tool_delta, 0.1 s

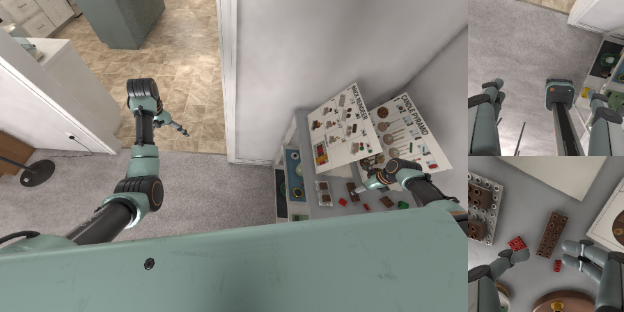R 592 772 250, -2 100 -1, 93 2 37, 44, tips 0 -31 129, 12 30 130, -12 30 130. L -281 585 433, 0 100 0, 99 0 10, 126, tips 0 75 145, 12 -74 147, -12 -74 147. Base. Camera 832, 0 87 49, 100 0 0

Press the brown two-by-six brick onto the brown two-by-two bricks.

R502507499498500529499t500500500i500500500m500500500 L500500500 B500500500
